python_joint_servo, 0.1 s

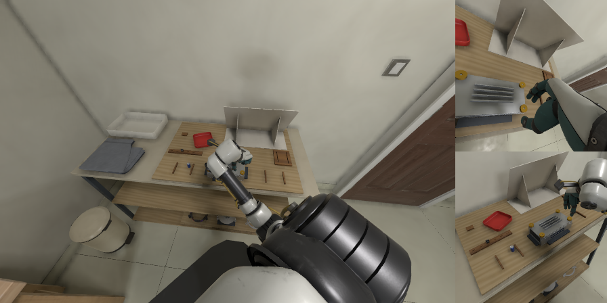R joints 6 14 113 -22 -106 66, 386 -391 143, 0 0 -100, 27 -96 0, 39, tips 15 19 124, 24 74 126, 7 74 125, -10 40 66, -21 39 60. Torso joints 414. Base. Head -39 45. Camera 57 -55 719, 54 -44 -72, -63 -78 0
arm.servo_j([0.107, 0.252, 1.966, -0.385, -1.854, 1.146])
arm.gripper.move(0.039)
arm.move_thumb(0.015, 0.019, 0.124)
arm.move_index(0.024, 0.074, 0.126)
arm.move_middle(0.007, 0.074, 0.125)
arm.move_ring(-0.010, 0.040, 0.066)
arm.move_little(-0.021, 0.039, 0.060)
torso.move(0.414)
base.move(0.000, 0.000, 0.000)
head.move(-0.681, 0.792)

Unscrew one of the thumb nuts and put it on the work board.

arm.servo_j([0.120, 0.244, 1.900, -0.415, -1.877, 1.258])
arm.gripper.move(0.025)
arm.move_thumb(0.016, 0.031, 0.122)
arm.move_index(0.023, 0.066, 0.124)
arm.move_middle(0.006, 0.068, 0.123)
arm.move_ring(-0.010, 0.040, 0.064)
arm.move_little(-0.021, 0.039, 0.059)
